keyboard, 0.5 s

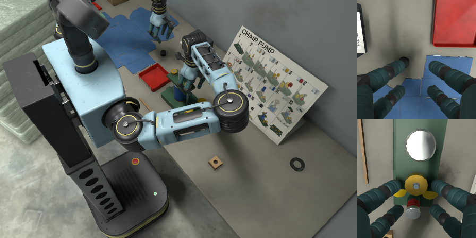R 54 839 713, 0 100 0, 73 0 68, 36, tips 19 -26 130, 19 26 131, -19 25 131, -19 -25 131. L -78 839 1014, 0 100 0, -76 0 -65, 28, tips 18 22 131, 19 -22 131, -19 -23 131, -19 22 131. Base. Camera 999, 0 83 55, 100 0 0

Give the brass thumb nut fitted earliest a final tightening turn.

R> a6 r48 w5 q39 x7 thumb 0 1 1 index 0 -1 1 middle 0 0 1 ring 0 0 1 L> x1
